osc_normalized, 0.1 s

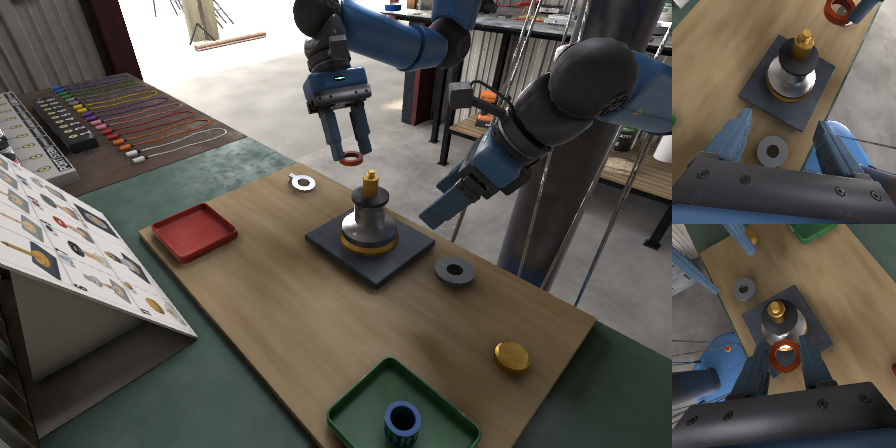R 485 -151 165, 19 54 -82, 94 -34 0, 38. L 473 17 137, 20 -54 -82, -94 -34 0, 76. Base. Camera 886 257 441, -53 -60 -60, -73 68 -3

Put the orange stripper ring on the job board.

[-0.029, -0.095, -0.093, 0.000, 0.000, 0.000, 0.38, 0.019, -0.078, 0.050, 0.000, 0.000, 0.000, -0.63, 0.000, 0.000, 0.000]
